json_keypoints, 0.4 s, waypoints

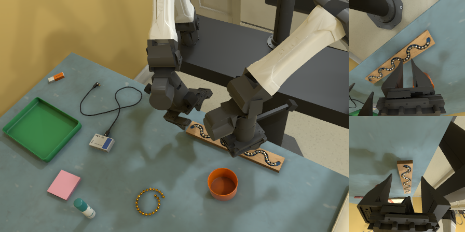R 365 -125 859, -2 46 -89, -99 11 8, 75. L 365 85 864, 2 -3 -100, 54 84 -1, 22. Camera 800 237 1650, -43 -42 -80, -52 84 -16
{"right": {"points": [367.8, -180.4, 965.6, 412.2, -130.6, 855.1, 318.1, -120.0, 862.9]}, "left": {"points": [362.1, 88.5, 984.0, 376.0, 102.3, 863.8, 353.4, 67.3, 864.4]}}

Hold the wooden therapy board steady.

{"right": {"points": [373.6, -180.9, 961.1, 416.7, -122.8, 854.2, 321.8, -122.0, 858.6]}, "left": {"points": [363.8, 87.6, 980.9, 379.9, 99.7, 860.7, 355.9, 65.7, 861.3]}}
